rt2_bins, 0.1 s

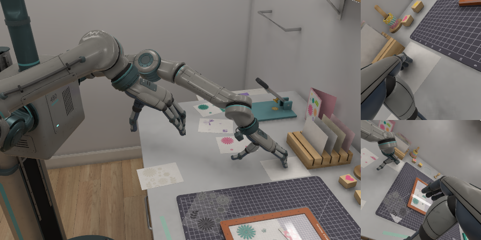R 493 -181 1071, 0 0 -100, 98 22 0, 93, tips 15 -10 122, 21 103 119, 4 105 123, -13 105 119, -28 102 98. L 748 82 783, -14 0 -99, -99 -8 13, 93, tips 15 37 105, 21 -131 99, 4 -132 102, -12 -132 100, -32 -124 77. Camera 700 -842 1508, -19 83 -52, 98 21 -2

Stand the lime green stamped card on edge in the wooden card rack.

0 128 128 128 128 128 128 0 128 128 128 128 128 128 128 128 128 128 128 128 128 128 128 128 128 128 128 128 128 0 128 128 128 128 128 128 128 128 128 128 128 128 128 128 128
